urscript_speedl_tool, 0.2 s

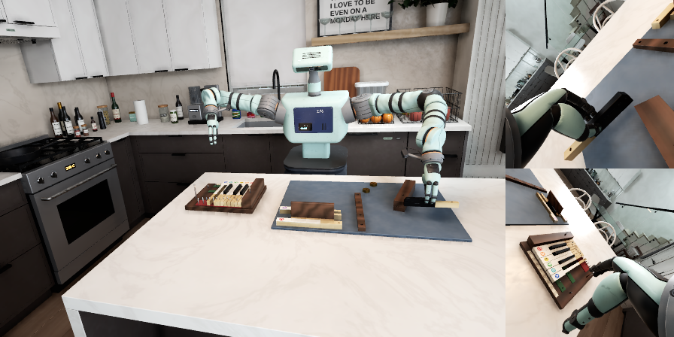R -192 329 1377, 0 100 0, -4 0 -100, 81, tips 13 -10 103, 20 89 104, 5 90 105. L 528 472 944, 0 100 0, 25 0 97, 6, tips 13 -29 104, 20 -48 105, 5 -48 105. Base. Camera 1450, -3 33 95, 100 8 0

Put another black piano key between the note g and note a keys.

speedl(in_tool([0.000, 0.000, 0.000, 0.00, 0.00, 0.00]), a=5) # right
rq_move(0) # right
set_thumb([0.000, 0.000, 0.000]) # right
set_index([0.000, 0.000, 0.000]) # right
set_middle([0.000, 0.000, 0.000]) # right
speedl(in_tool([-0.002, -0.002, -0.132, 0.00, 0.00, 0.00]), a=5) # left
rq_move(255) # left
set_thumb([0.000, 0.000, 0.000]) # left
set_index([0.000, 0.000, 0.000]) # left
set_middle([0.000, 0.000, 0.000]) # left
set_base([0.000, 0.000, 0.00])
